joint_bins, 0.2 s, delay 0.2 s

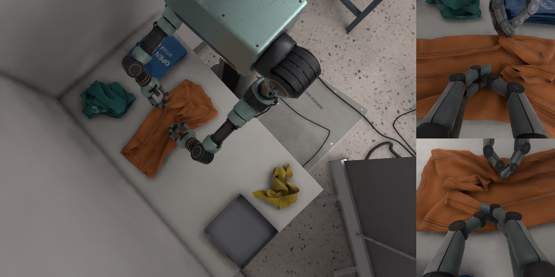R joints -20 -1 98 38 -79 -8, 302 -88 48, 4 62 -79, 100 -2 3, 0, tips 0 4 143, 12 -3 144, -12 7 148. L joints -6 -6 75 47 -77 -16, 349 10 30, -1 -78 -63, -100 2 0, 0, tips 0 -2 143, 12 2 145, -12 3 144. Torso joints 888. Base. Camera 383 246 1322, -8 -7 -99, -69 73 0

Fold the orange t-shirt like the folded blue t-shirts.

128 128 128 128 128 128 1 128 128 128 128 128 128 128 128 128 128 128 128 128 128 128 50 128 128 128 128 126 129 128 123 129 128 128 128 128
